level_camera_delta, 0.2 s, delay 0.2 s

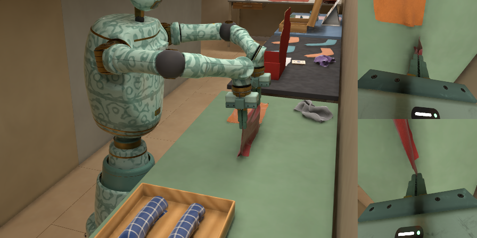R 232 577 1357, 9 100 -4, 93 -9 -34, 2. L 328 577 1610, 9 100 -3, 93 -9 -36, 2. Base. Camera 1512, 0 38 93, 100 0 0

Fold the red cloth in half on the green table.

R473522511497500492499 L474521511496500493499 B500500500
